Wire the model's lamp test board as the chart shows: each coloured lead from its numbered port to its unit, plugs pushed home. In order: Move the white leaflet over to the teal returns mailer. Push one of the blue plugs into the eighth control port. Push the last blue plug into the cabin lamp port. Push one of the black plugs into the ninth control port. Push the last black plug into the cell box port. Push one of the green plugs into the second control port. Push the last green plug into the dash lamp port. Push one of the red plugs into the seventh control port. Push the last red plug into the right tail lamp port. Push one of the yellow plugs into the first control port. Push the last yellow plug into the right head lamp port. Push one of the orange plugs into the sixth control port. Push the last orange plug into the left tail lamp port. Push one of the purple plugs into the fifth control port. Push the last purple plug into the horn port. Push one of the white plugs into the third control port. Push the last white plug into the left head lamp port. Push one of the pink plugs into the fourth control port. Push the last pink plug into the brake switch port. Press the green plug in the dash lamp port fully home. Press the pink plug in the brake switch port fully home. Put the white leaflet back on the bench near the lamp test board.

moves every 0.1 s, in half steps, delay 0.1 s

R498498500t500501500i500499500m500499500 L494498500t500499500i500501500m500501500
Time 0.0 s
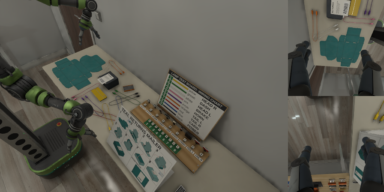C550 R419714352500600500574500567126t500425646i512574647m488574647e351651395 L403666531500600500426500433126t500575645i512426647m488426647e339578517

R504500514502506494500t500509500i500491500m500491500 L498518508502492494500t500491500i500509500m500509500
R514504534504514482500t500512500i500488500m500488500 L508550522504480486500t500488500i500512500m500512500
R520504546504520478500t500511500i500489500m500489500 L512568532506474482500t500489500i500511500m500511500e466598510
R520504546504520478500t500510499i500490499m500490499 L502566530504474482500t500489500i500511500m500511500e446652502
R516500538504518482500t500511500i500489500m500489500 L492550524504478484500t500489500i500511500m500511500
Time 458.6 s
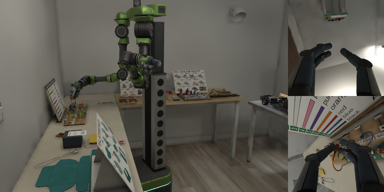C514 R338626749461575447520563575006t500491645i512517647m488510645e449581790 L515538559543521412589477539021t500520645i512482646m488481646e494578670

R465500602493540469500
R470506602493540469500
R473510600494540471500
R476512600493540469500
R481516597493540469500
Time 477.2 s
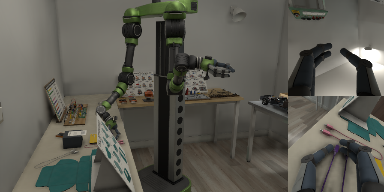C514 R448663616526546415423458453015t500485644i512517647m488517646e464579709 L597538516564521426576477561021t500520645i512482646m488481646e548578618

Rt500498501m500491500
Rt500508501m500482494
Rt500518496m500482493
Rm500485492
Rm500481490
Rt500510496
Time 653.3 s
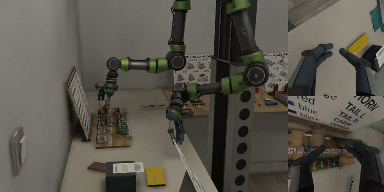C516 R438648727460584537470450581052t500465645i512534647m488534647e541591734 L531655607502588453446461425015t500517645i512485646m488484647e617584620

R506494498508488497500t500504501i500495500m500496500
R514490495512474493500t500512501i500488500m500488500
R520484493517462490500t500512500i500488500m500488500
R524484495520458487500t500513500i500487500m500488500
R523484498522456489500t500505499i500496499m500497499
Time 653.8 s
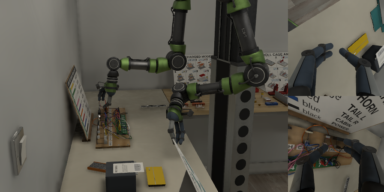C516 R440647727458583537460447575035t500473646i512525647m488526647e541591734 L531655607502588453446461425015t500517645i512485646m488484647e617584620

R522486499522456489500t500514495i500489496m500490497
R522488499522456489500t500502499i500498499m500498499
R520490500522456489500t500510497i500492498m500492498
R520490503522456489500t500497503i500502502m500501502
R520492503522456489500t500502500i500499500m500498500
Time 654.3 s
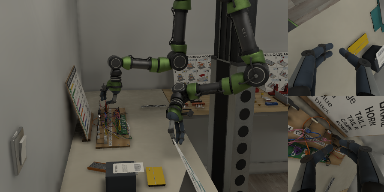C516 R444645726453581536437441551014t500485643i512516645m488517645e543591734 L531655607502588453446461425015t500517645i512485646m488484647e617584620

R518492504522456489500t500509497i500493498m500493498
R518494504523458491500t500497501i500502501m500501501
R515494504523458491500
R515494504523458491500
R514496505523456491500t500496501
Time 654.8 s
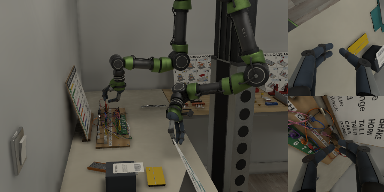C516 R447643727448579533422441521012t500486644i512515646m488515646e545591735 L531655607502588453446461425015t500517645i512485646m488484647e617584620

R512496506523456491500
R511496504521456492500
R511496504521456492500
R511498504523456491500
R511498504523458491500
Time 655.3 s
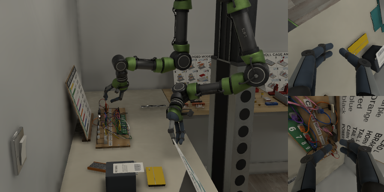C516 R449643727444578528418445488018t500482645i512517647m488517647e548591735 L531655607502588453446461425015t500517645i512485646m488484647e617584620

R508498504523458491500
R508498504523458491500
R507498502523456491500
R507498502524456489500
R507498502524456489500
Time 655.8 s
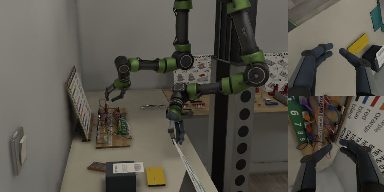C516 R450642728441577523423455456018t500482645i512517647m488517647e550591736 L531655607502588453446461425015t500517645i512485646m488484647e617584620

R507498502524458489500
R505498504522458489500
R504496502522458489500
R504496502523458488500
R506496501524458489500
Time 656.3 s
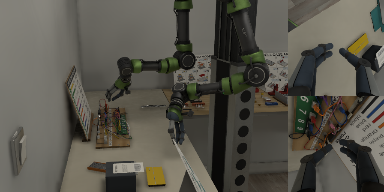C516 R451642728441579518437469429018t500482645i512517647m488517647e553591738 L531655607502588453446461425015t500517645i512485646m488484647e617584620

R506498501524458489500
R504498499524458489500
R504496499523458488500
R503496500523458488500
R503496500523458488500
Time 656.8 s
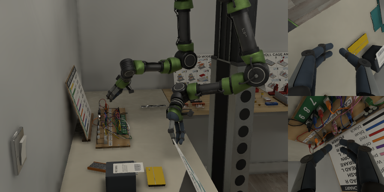C516 R451642728443581514458487410018t500482645i512517647m488517647e555590739 L531655607502588453446461425015t500517645i512485646m488484647e617584620

R503496500526458488500
R504496499526458488500
R503496498526458488500
R503496498523458488500
R503496498523458488500
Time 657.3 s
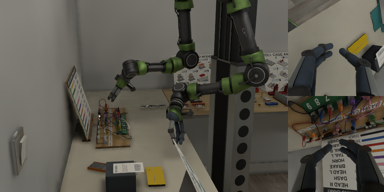C516 R452641728446583512485505401018t500482645i512517647m488517647e557590740 L531655607502588453446461425015t500517645i512485646m488484647e617584620

R504496499523458488500
R503496500525460487500
R502496499525458487500
R502496499523458488500
R503498498523458488500
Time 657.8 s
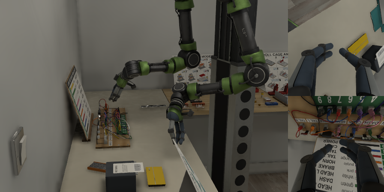C516 R452641728450586511515521403018t500482645i512517647m488517647e560589742 L531655607502588453446461425015t500517645i512485646m488484647e617584620

R502502499522460489500
R493530500517470492500
R482560503
R476580505
R476580505500498500500
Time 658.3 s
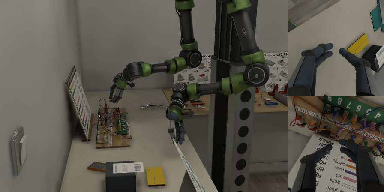C516 R452644727454588512539532413018t500482645i512517647m488517647e561589742 L531655607502588453446461425015t500517645i512485646m488484647e617584620

R484556505
hold
hold
hold
hold
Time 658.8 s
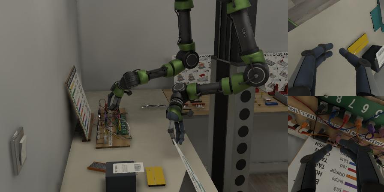C516 R448655728454588511539532414018t500482645i512517647m488517647e558590740 L531655607502588453446461425015t500517645i512485646m488484647e617584620

hold
R495520504
R489542506
R486554508
R485552506
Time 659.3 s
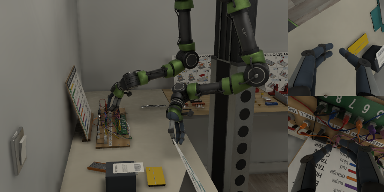C516 R448657728454588511539532414018t500482645i512517647m488517647e557590740 L531655607502588453446461425015t500517645i512485646m488484647e617584620

R488544504
R491534504
R494524502
R497516502
R498508501
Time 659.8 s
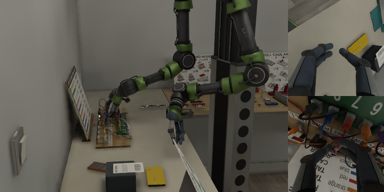C516 R445666729454588511539532414018t500482645i512517647m488517647e552591738 L531655607502588453446461425015t500517645i512485646m488484647e617584620

hold
hold
hold
Rt500518496m500481493
hold
Rm500481492
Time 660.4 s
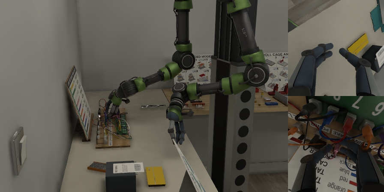C516 R445667729454588511539532414014t500485645i512517647m488515646e552591737 L531655607502588453446461425015t500517645i512485646m488484647e617584620

Rt500517494m500481490
Rt500520491
hold
Rt500517492
Rm500478489
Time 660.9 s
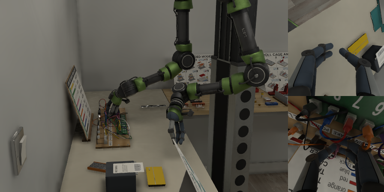C516 R445667729454588511539532414004t500494644i512517647m488513645e552591737 L531655607502588453446461425015t500517645i512485646m488484647e617584620

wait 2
R501504502
R500506503
R501508504
R502508506
hold
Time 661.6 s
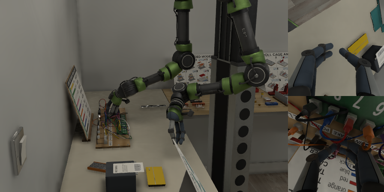C516 R445667730453588511539532414004t500494644i512517647m488513645e552591737 L531655607502588453446461425015t500517645i512485646m488484647e617584620

R504508502
R503508500
R502510499
R499510498
R497510500
R496510501
R497510502
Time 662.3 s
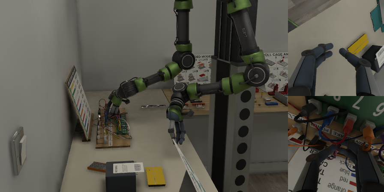C516 R445667729453588511539532414003t500494644i512517647m488513645e551591737 L531655607502588453446461425015t500517645i512485646m488484647e616584620

R500512503
R500514503
R501514502
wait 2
R501504502
R501496502
R500496500
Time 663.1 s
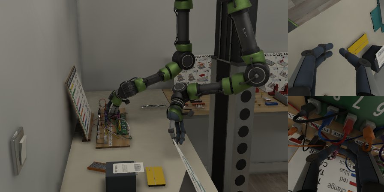C516 R444667729453588511539532414003t500494644i512517647m488512645e551591737 L532655607502588453446461425015t500517645i512485646m488484647e617584620

R500496500
hold
hold
hold
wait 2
R500498500
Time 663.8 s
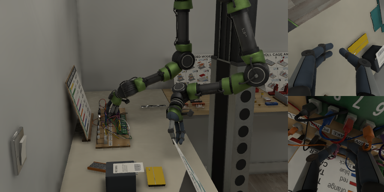C516 R444667729454588511539532414004t500494645i512517647m488513645e551591737 L531655607502588453446461425015t500517645i512485646m488484647e617584620

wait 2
Rt500484501i500501500m500506502
R500498500t500481501m500508502
Rt500480500m500509502
Rt500490500i500501500m500505501
Rt500499500m500501500
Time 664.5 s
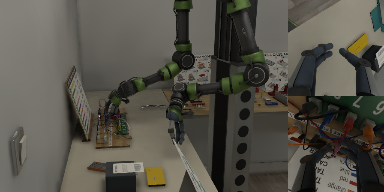C516 R444667729454588511539532414023t500478645i512518647m488519647e551591737 L531655607502588453446461425015t500517645i512485646m488484647e617584620

Rt500504499i500498499m500496499
Rt500511497i500492497m500491497
Rt500517494i500487495m500486495
Rt500515495
Rt500495503i500507502m500506502
